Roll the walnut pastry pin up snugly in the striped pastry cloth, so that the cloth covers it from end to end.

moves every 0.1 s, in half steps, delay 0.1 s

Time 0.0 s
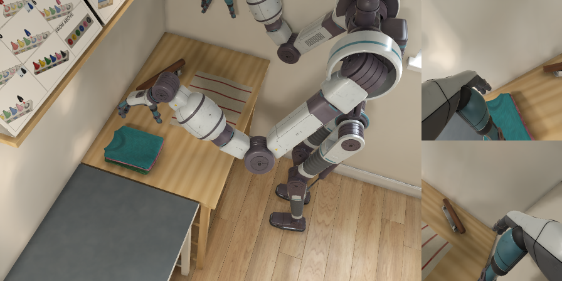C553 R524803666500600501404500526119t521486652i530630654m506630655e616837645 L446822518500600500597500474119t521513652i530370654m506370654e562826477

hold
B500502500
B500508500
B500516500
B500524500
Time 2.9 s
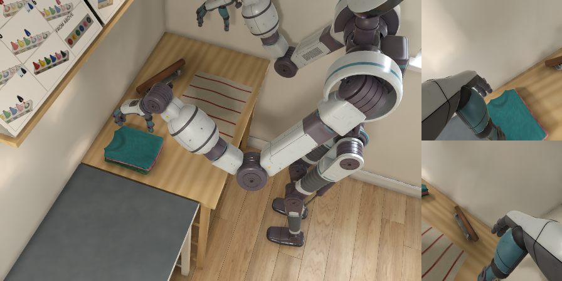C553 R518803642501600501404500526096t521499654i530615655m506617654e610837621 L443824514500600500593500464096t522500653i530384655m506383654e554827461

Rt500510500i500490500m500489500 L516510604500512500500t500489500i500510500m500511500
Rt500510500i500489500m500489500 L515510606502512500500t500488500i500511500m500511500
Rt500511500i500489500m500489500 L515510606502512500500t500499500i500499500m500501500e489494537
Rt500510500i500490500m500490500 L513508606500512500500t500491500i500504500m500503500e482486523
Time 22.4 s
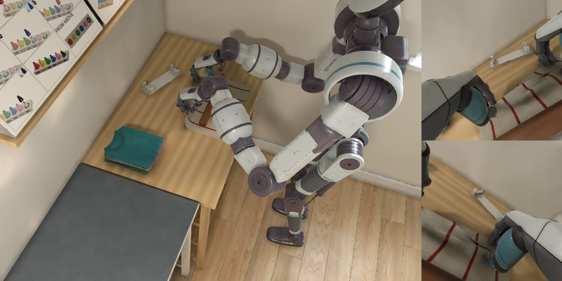C553 R508872622500600500406500535032t521531653i530583654m506584654e642850609 L495865565502600499594498465000t522449650i530431652m506430652e570837456

R502508500t501503500i500499500m500498500
R504508501500500498500t501506499i500497500m500499500
R504508499t501511498i500494499m500497499
Rt501515497i500491498m500496499
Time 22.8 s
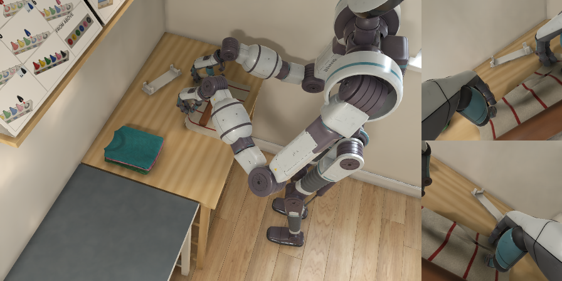C553 R508872622500600500406500535028t521534653i530583655m506583654e642850609 L495864565502600499594498465000t522449650i530431652m506430652e569837456

R507506497i500491498m500496499
R507506497t501508498i500493498m500496499
R507506497i500495499m500497500
R509506497t500503499m500497500
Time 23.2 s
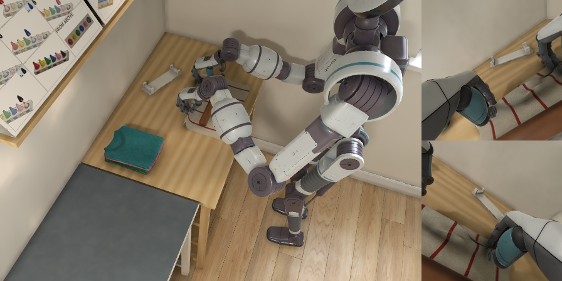C553 R509872621500600500406500535007t522548650i530573652m506577653e643850609 L495864565502600499594498465000t522449650i530431652m506430652e569837456

R509506497t500503500i500497500
R508506499m500498500
R506508499t500502500i500498500
Rt500503499i500497499m500498500
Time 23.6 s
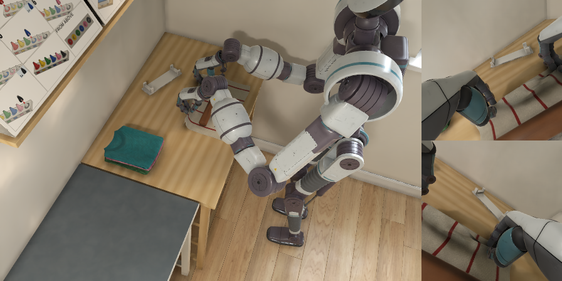C553 R510873621500600500406500535002t522550650i530571652m506575653e644850609 L495864565502600499594498465000t522449650i530431652m506430652e569837456

Rm500498500
Ri500497499
Ri500497500
Rt500502500
Rm500499501
R502510498t500502500i500497499
Rt500503499i500496499m500498500
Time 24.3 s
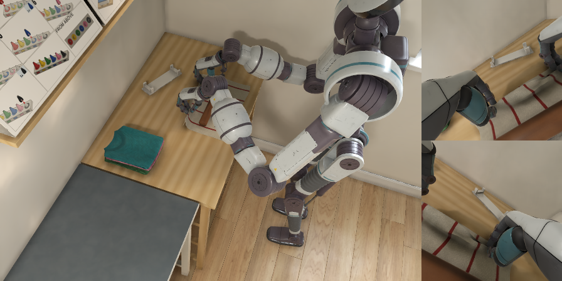C553 R510873621500600500406500535000t522553650i530569652m506571653e644850608 L495864565502600499594498465000t522449650i530431652m506430652e569837456

hold
R504506499m500499500
R506496499
R511484496
R515472495t501503499i500496499
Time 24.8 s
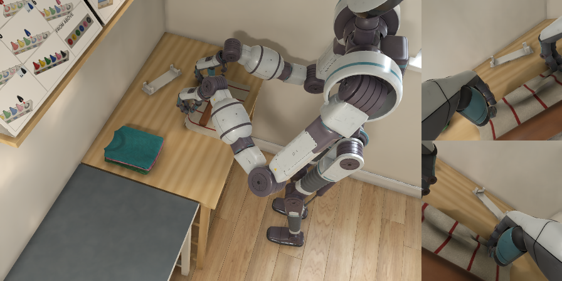C553 R511872620501600500406501535000t522553650i530568653m506570652e645851608 L495865565502600499594498465000t522449650i530431652m506430652e569837456

R519466493
R526470492
R521478494m500499500
R511490496
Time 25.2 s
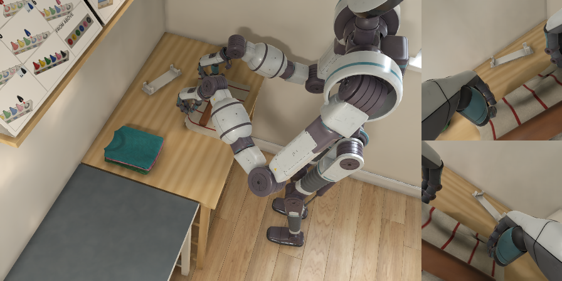C553 R516865619500600500406500535000t522553650i530568653m506570652e647851609 L495864565502600499594498465000t522449650i530431652m506430652e569837456

R502500498t499492504i500503502m500501502
Rt499494504i500501502m500499502
Rt500496503i500499502m500498502
Rt500503500i500496500m500496500
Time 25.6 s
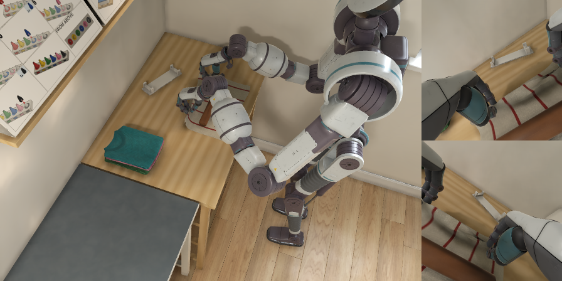C553 R516865619501600500406501535002t521547653i530569655m506570654e647851609 L494864565502600499594498465000t522449650i530431652m506430652e569837456

R500500500t500497500i500502500m500503500 L500500500
R493500503t500493500i500507500m500507500 L500500500
R487502504t500489500i500512500m500511500
R485504505t500488500i500512500m500511500
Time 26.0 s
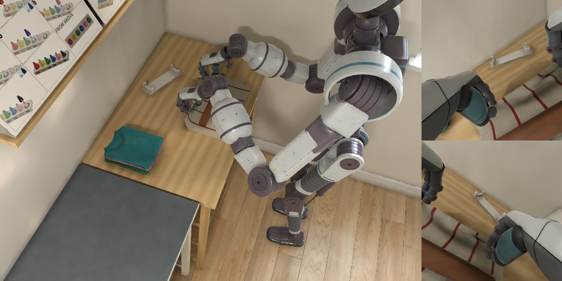C553 R515865619501600500406501535011t521542653i530574655m506574654e646850609 L495864565502600499594498465000t522449650i530431652m506430652e569837456

R483508505t500489500i500511500m500511500
R485510505
R489514504
R495516503
